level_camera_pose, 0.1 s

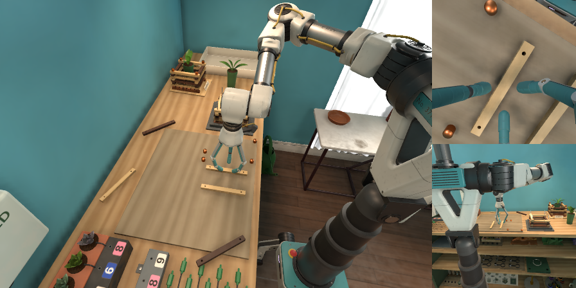R 65 677 550, 0 100 0, -18 0 -98, 38, tips 0 -25 199, 22 13 199, -22 13 200. Base. Camera 721, 2 71 70, 100 -3 0
R516669388500600500482500402038t500500500i500500500m500500500 B500500500

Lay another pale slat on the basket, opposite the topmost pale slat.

R515673387500600500483500402038
